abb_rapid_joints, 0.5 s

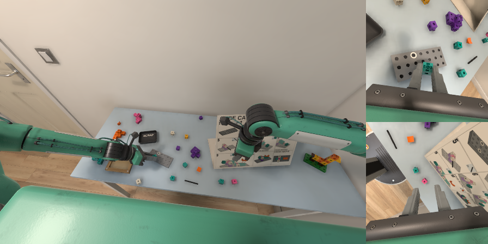R joints 74 50 -82 136 79 -94 14, 391 -177 1005, 0 0 -100, 94 -34 0, 32. L joints 81 63 -132 121 27 -7 -122, 418 199 830, 26 -66 -71, -69 -64 34, 19. Torso joints 703. Base. Head 6 50. Camera 131 9 1489, 64 7 -77, 11 -99 0
T_ROB_R: MoveAbsJ [74.2,50.1,-82.2,135.8,79.3,-93.8,14.3], vmax, fine, tool0;
T_ROB_R: g_MoveTo 31.7;
T_ROB_L: MoveAbsJ [80.7,63.1,-132.3,121.0,27.3,-7.2,-122.0], vmax, fine, tool0;
T_ROB_L: g_MoveTo 19.2;
Set_torso [702.7];
Set_base [0.0,0.0,0.0];
Set_head [6.3,50.0];

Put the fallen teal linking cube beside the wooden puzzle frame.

T_ROB_R: MoveAbsJ [74.4,50.1,-82.1,135.8,79.6,-93.9,14.3], vmax, fine, tool0;
T_ROB_L: MoveAbsJ [62.1,70.4,-111.9,123.9,36.1,-14.9,-97.0], vmax, fine, tool0;
T_ROB_L: g_MoveTo 0.1;
Set_torso [700.7];
